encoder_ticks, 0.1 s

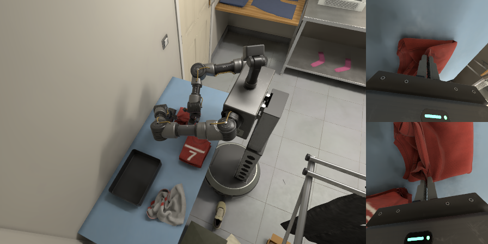R joints 85 -23 -118 91 -72 -14 21, 380 84 79, 20 -7 -98, 7 -99 9, 5. L joints 80 25 -110 86 -45 11 -24, 516 98 78, -12 -44 -89, 10 -90 43, 4. Torso joints 845. Base. Camera -62 859 1573, 29 -43 -85, -88 -47 -6
3011,1786,700,3082,1225,1886,2286,5,2956,2329,796,3023,1530,2179,1773,4,845,0,0,2048

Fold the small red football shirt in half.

2961,1779,711,3029,1199,1855,2252,0,2932,2342,791,3009,1556,2179,1749,0,847,0,0,2048
